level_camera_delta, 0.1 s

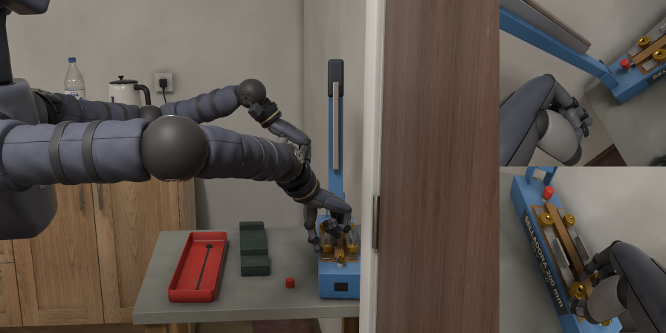R 143 445 1134, 5 100 4, 83 -6 55, 16, tips 15 26 125, 15 69 126, 6 43 74, -10 40 66, -21 39 60. L 102 373 1429, 0 100 0, -99 0 11, 0, tips 21 -44 80, 18 -47 124, 6 -43 74, -10 -40 66, -23 -38 59. Base. Camera 525, -1 24 97, 100 2 0

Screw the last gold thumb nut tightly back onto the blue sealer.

R500501500500500500493t500505500i500494500m500500500r500500500l500500499 L500500500t500500500i500500500m500500500r501500500l500500500 B500500500
